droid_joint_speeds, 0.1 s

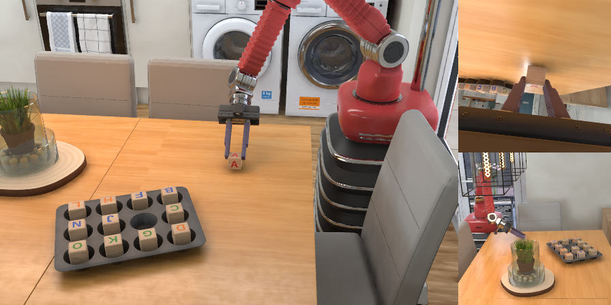R joints 67 41 112 92 51 -147, 444 -470 42, 83 1 -55, -1 100 0, 39. Camera 1772 -320 816, -86 -11 -50, -12 99 -1

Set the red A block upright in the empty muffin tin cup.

[-0.07, -0.25, -0.12, -0.24, -0.04, 0.47, 1.00]
